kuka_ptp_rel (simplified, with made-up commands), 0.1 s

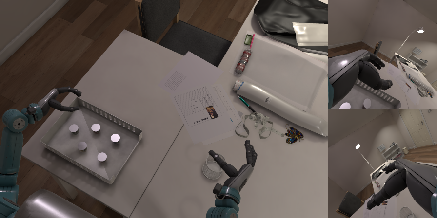R joints 49 48 -20 133 21 -68 124, 582 -223 395, 71 68 -18, 70 -72 4, 96, tips 15 -12 123, 21 106 124, 4 106 125. L joints 18 29 28 115 67 -64 52, 546 355 257, 49 -82 -30, -86 -52 1, 49, tips 16 -17 124, 21 -80 125, 4 -83 125. Torso joints 237. Camera 108 -198 1303, 47 21 -86, 48 -88 5

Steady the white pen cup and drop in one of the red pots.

R: PTP_REL {A1 -3.12, A2 1.47, A3 0.39, A4 -1.16, A5 0.74, A6 3.36, A7 -1.53}
L: PTP_REL {A1 -2.08, A2 -0.82, A3 -0.95, A4 0.52, A5 -4.09, A6 1.07, A7 -0.33}
L: GRIP(55.8)
L: SET_thumb({thumb_x -0.6, thumb_y 7.4, thumb_z -0.4})
L: SET_index({index_x 0.0, index_y -3.5, index_z -0.3})
L: SET_middle({middle_x 0.0, middle_y -1.6, middle_z -0.3})
